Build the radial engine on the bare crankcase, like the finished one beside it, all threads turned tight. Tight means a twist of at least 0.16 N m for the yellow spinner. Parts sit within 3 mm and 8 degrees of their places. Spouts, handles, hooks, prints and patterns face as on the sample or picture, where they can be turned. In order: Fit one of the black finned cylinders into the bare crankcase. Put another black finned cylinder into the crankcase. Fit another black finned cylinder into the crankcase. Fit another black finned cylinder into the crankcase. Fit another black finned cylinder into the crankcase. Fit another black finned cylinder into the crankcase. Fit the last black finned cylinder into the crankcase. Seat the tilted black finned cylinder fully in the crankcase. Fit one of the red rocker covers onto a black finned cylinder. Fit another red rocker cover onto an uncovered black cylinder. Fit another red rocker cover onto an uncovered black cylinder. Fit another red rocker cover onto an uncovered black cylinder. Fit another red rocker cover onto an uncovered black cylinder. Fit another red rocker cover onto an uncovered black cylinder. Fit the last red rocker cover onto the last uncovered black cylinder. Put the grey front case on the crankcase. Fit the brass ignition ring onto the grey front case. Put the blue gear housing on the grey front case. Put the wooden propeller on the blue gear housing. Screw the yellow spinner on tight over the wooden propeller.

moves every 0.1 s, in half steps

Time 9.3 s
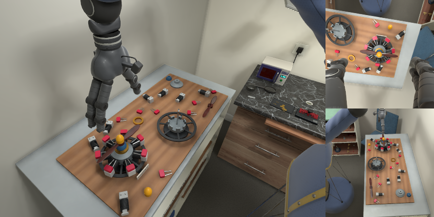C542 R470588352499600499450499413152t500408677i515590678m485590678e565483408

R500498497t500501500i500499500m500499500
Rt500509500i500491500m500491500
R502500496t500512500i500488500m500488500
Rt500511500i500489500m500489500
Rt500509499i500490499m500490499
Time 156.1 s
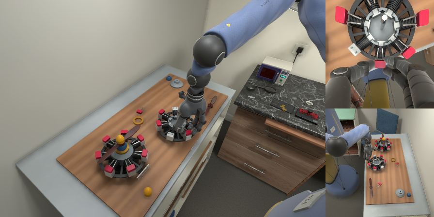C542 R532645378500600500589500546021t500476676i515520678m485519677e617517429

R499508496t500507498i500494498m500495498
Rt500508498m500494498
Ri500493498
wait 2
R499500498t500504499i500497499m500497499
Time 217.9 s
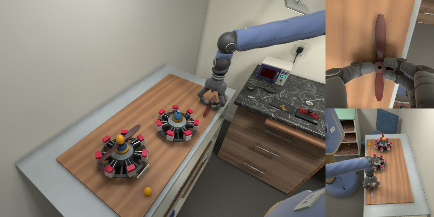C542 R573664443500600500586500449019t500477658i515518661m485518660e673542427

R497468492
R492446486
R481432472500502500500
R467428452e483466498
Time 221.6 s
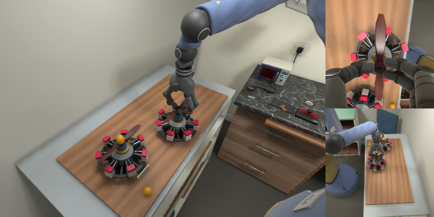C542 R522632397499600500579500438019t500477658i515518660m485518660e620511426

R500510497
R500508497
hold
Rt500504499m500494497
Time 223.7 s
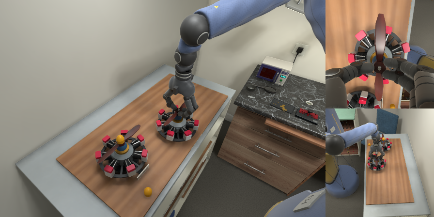C542 R522636397499600500579500438019t500476659i515518660m485518660e619513427

R500508497e498504501
hold
hold
hold
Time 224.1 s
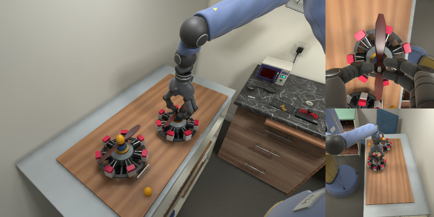C542 R522637397500600500579500438019t500476659i515517660m485518660e619513427

R499496498t500504499i500496498m500496498
R499494498t500501500i500499500m500499500
Rt500499500i500501500m500501500
R499492496t500498500i500502500m500502500
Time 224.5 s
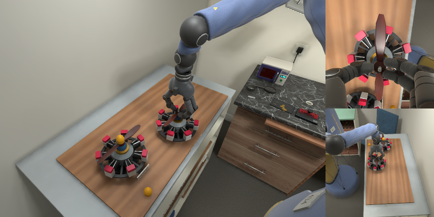C542 R522637397499600500579500438021t500475659i515518660m485518660e619513427

R499486496t500496500i500504500m500504500
R498478494500498500500t500495500i500506500m500506500
R487468477500494500500t500491500i500512500m500512500
R476464456500488500500t500494500
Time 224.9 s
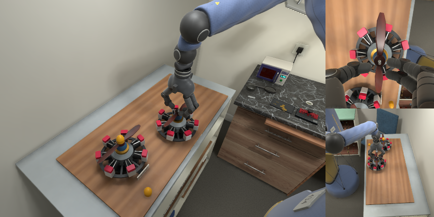C542 R520632394499600499581500441036t500468659i515526660m485526660e619510426

R461480434500478500500e445478485
R451500421502468499500e422484485
R448512417500462500500e415494485
R450516417500460500500e418500486
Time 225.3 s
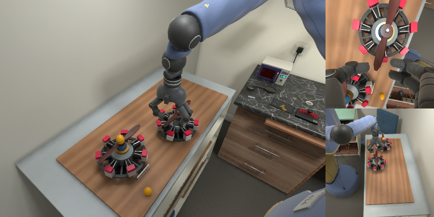C542 R510632378500600500593500462043t500466659i515531660m485531660e602506422

R456518415500460500500e419500484
R460518412498462501500e418502480
R463518410498462501500e420504479
R464520409498462501500e420506476
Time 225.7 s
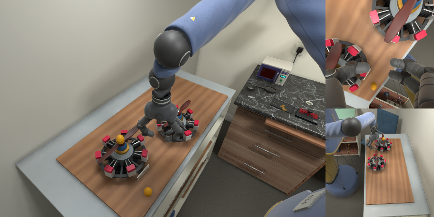C542 R501637359500600500600500491043t500466659i515531660m485531660e583505417

R469518408500462500500
R473518407500462500500
R477520406498462501500
R482522405498460501500e426510467
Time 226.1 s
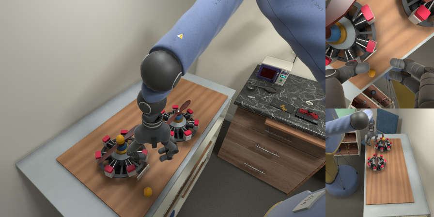C542 R495642339500600500598500520043t500466659i515531660m485531660e564506409

R483528410498460501500e424512461
R485538415498464501500
R487550431498468501500
R492558451500472500500
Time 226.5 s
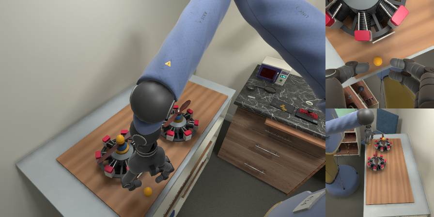C542 R492651323500600500589500545043t500466659i515531660m485531660e547510400

R495546474500482500500
R499530488
R502512496
hold
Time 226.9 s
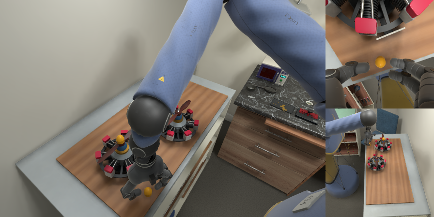C542 R492657321500600500587500550043t500466659i515531660m485531660e541515399

hold
hold
R498508497
R499518498e495512504
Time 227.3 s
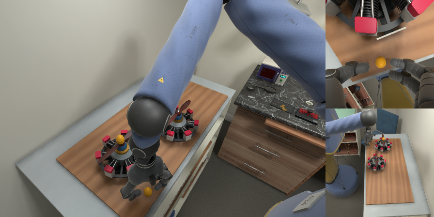C542 R492659321500600500587500550043t500466659i515531660m485531660e540516399

R499526498e492520506
R500528497e491524507
R500522497e492522506
R500512497500500503500e500510503
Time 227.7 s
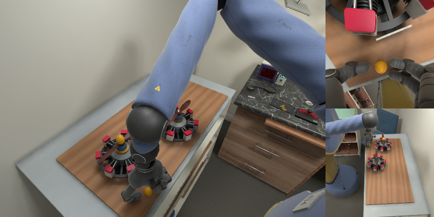C542 R491664321500600500587500550043t500466659i515531660m485531660e538520399

R500504497e502506503
R502500499500500500500
hold
R499498498
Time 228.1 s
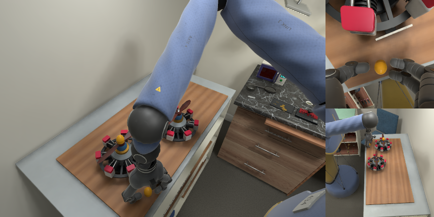C542 R492665321499600499587501550043t500466659i515531660m485531660e538520399

Rt500507500i500496500m500496500
Ri500495500m500495500
Ri500495500m500495500
Rt500503500i500495500m500495500
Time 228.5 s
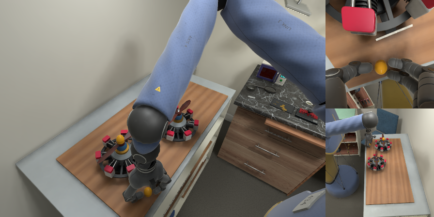C542 R491665321499600500587501550032t500473659i515527660m485527660e538520399

Rt500502500i500495500m500495500
Ri500495500m500495500
Rt500503500i500495500m500495500
Rt500503500i500495500m500495500
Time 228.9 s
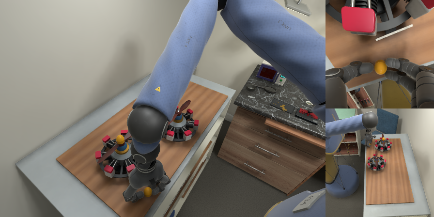C542 R491665321499600500587501550024t500475659i515521660m485521660e538520399

Rt500504500i500495500m500495500
Rt500504500i500495500m500495500
Rt500500499i500500499m500499500
Rt500502498i500499499m500498499
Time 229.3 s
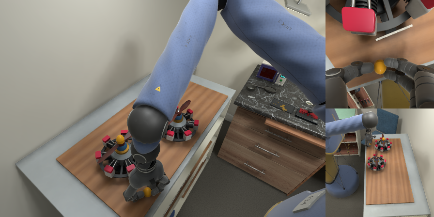C542 R491665321499600500587501550020t500476659i515519660m485519661e538520399

Rt500504496i500497497m500497497
Rt500505497i500496498m500496497
Rt500504499i500496499m500496498
hold
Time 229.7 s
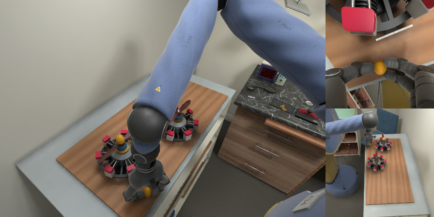C542 R491665321499600500587501550019t500477658i515519660m485519660e538520399

hold
R500500497
hold
Rt500505498
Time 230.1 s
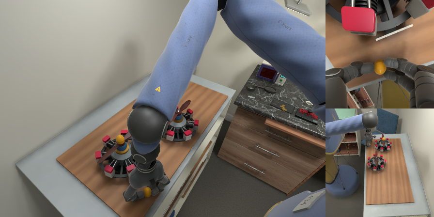C542 R491665321499600500587501550019t500477659i515518660m485519660e538520399

Ri500496498m500495498
hold
Ri500495498
R500498497
hold
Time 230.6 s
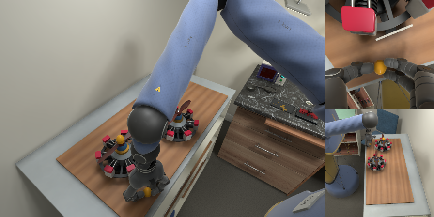C542 R492665321499600500587501550019t500477658i515518660m485518660e538520399

R500496497
hold
R499496498
R499494498
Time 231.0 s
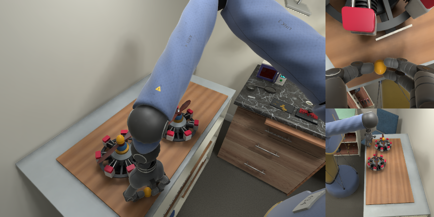C542 R492664321499600500587501550019t500477658i515518660m485518660e538520399

R500488497
R500480497
R500458500500496500500
R502436506500490500500
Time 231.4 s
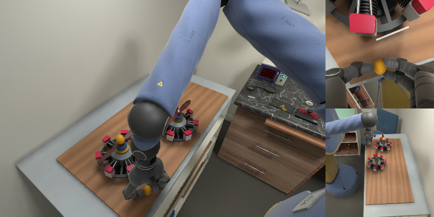C542 R491660321499600499586501551019t500477658i515518660m485518660e541517399

R512424521502478499500
R517424538502468499500e568440516
R521432552500464500500e582446524
R525444564499464498500e587460531
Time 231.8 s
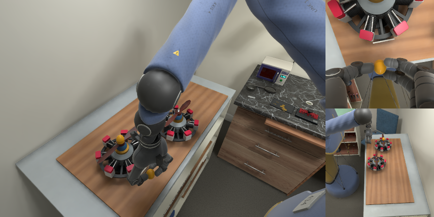C542 R495644329499600500573501568019t500477658i515518660m485518660e555504402

R528458572499462498500e590470534
R531466575502462499500e587480534
R533472578502464499500e586486532
R531474579502464499500
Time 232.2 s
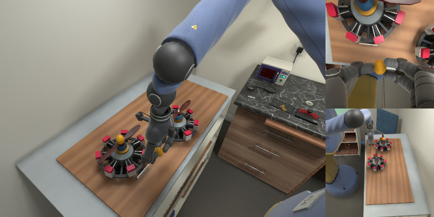C542 R502636346499600499552501586019t500477658i515518660m485518660e575499409

R531474579502462499500
R531476579502462499500
R531476579502464499500e582492520
R533478578502464499500e579492517
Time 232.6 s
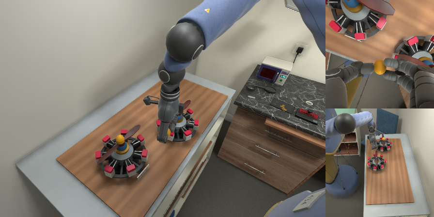C542 R509631365499600499526501597019t500477658i515518660m485518660e593497415

R531476579502462499500e577494514
R531476579502462499500e575498512
R531478579502462499500e573500512
R533482578502464499500e566502510
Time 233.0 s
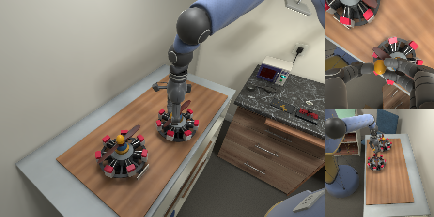C542 R516627383499600499497501600019t500477658i515518660m485518660e610496417

R531492575502468499500e557506509
R526500563503474500500e546512510
R514510537503486500500e523512510
R505516514502496499500e503512508
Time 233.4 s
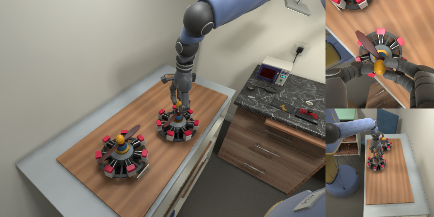C542 R522627396499600500479500598019t500477658i515518660m485518660e620497419

R499512498502498499500e496510505
R499502496e500506503
Re502502503
hold
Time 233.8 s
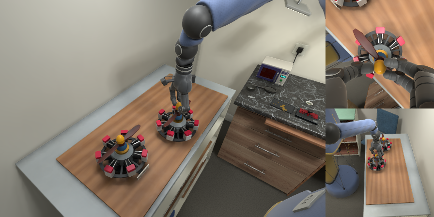C542 R522629397499600500478500597019t500477658i515518660m485518660e619498419

hold
R499500498
R499502498
R500504497
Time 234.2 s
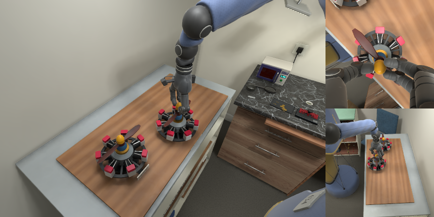C542 R522629397499600500478500597019t500477658i515518660m485518660e619498419

R500506497
R500506497
R500506497
hold
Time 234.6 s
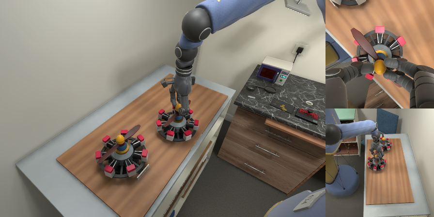C542 R522631397499600500478500597019t500477658i515518660m485518660e618499420

R499500496
hold
hold
R500500497
R500504497
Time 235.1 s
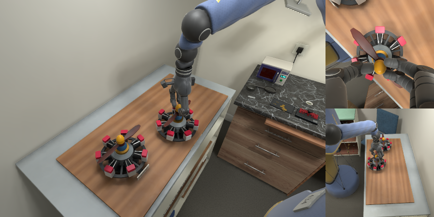C542 R522632397499600500478500597019t500477658i515518660m485518660e618500420

R502506499
R502504499500502500500t500504499i500494497m500494497
R502502496500516500500
R502502496500534500500
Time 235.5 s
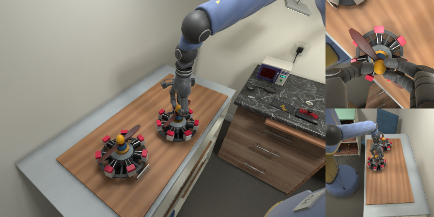C542 R522633397499600500482500598019t500477659i515518660m485518660e618500421

R502502496500560500500e502512506
R500502497500584500500
R500502497500594500500
R500502497500596500500e504520512
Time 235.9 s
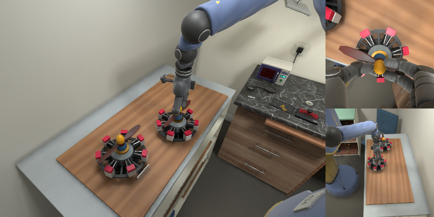C542 R522633397499600500537500593019t500477659i515518660m485518660e619503422

R500502497500598500500
R500502497500598500500e503518510
R500502497500598500500
R500502497500596500500e506520511
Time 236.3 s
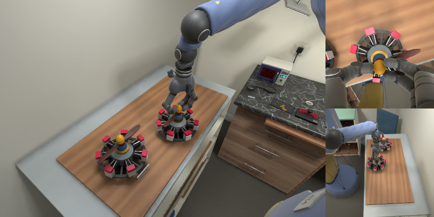C542 R522633397500600500589500545019t500476659i515518660m485518660e619506424

R500502497500596500500
R500502497501596502500e506520511
R499502498501596502500
R499502498500598500500e505518509
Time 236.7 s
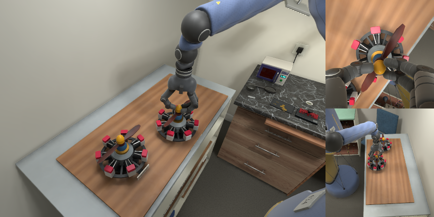C542 R522633397499600500597501475019t500476659i515518660m485518660e620509425

R499502498500598500500
R499502498500596500500e505518509
R499502498500596500500
R502502499500598500500e506518508
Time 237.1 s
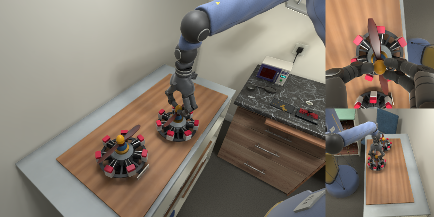C542 R522633397500600500556500417019t500476659i515518660m485518660e620511426

R502502499501598502500
R502502499501596502500
R502502499500596500500e503516508
R502502499500596500500
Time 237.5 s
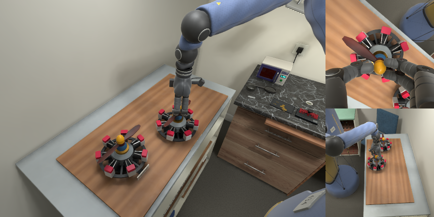C542 R522633397499600500488500401019t500476659i515518660m485518660e621514428

R502502499502596499500e503516508
R502502499500596500500
R502502499500598500500e503516508
R502502499500598500500
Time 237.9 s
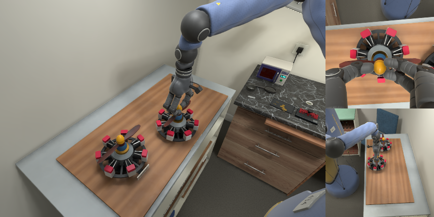C542 R522633397499600500425499433019t500477659i515518660m485518660e621516429

R502502499502598499500e501516507
R502502499502596499500
R500502497500598500500e505516506
R502502496500598500500
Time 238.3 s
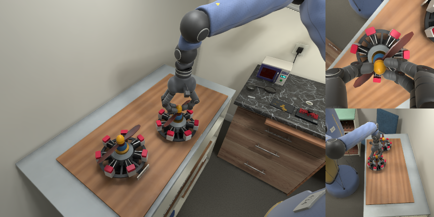C542 R522633397499600500400499500019t500476659i515518659m485518660e621519430

R503502498500596500500e504514505
R502502496500592500500e501506502
R502502496500574500500e499484493
R503502498500552500500e501480492
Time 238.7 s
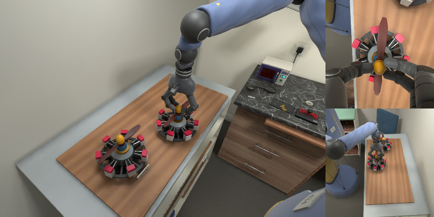C542 R522633397499600500420499560019t500477659i515518659m485518660e621518429

R502502496500528500500
hold
hold
Rt500504499i500496498m500496498
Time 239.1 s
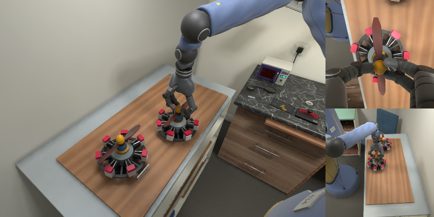C542 R522633397499600500428499570019t500477659i515518660m485518660e621516429

R502502496502496499500t500501500i500499500m500499500
R502502496502482499500t500499500i500501500m500501500
R502502496500466500500t500497500i500502500m500502500
R502500499499440498500t500496500i500503500m500504500e504498499
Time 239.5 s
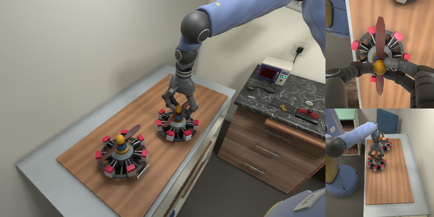C542 R522634397499600500420499559022t500475659i515519660m485519660e621516429

R502498499499416498500t500495500i500505500m500506500
R499496496500406500500t500498500i500506500e502492496
R499496496500406500500
R500496497500406500500t500501500e502490496
